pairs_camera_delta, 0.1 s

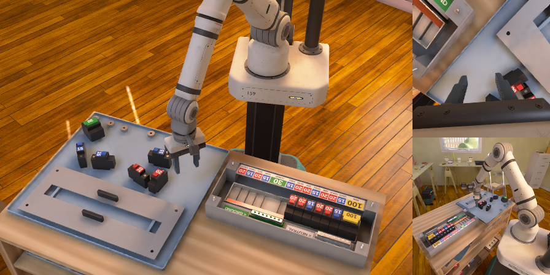R -59 86 1511, 2 73 68, -90 31 -30, 52. Base. Camera 2003, -2 -73 -68

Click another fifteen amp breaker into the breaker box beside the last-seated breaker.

position x=-58 y=-13 z=+17 rotation rx=+0.1 ry=+6.2 rz=+5.8
